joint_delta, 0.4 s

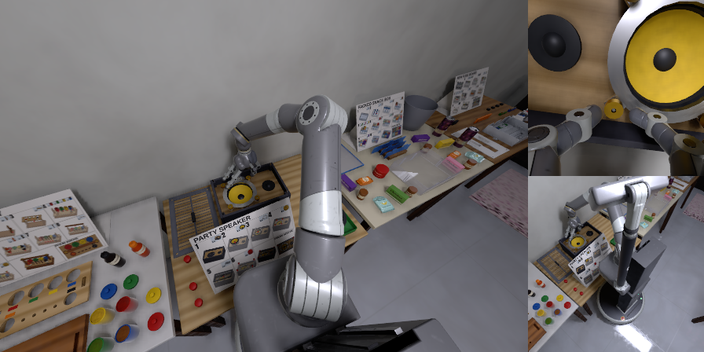R joints 30 56 44 92 -64 60 -82, 661 5 161, 2 -1 -100, -15 99 -1, 33, tips 0 -29 176, 30 123 159, 0 27 178, -30 119 162. Torso joints 815. Base. Camera 13 132 940, 61 -21 -77, -32 -95 0

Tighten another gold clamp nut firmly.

R500500500500500500500498t500501500i500502498m500499500r500505496 B500500500
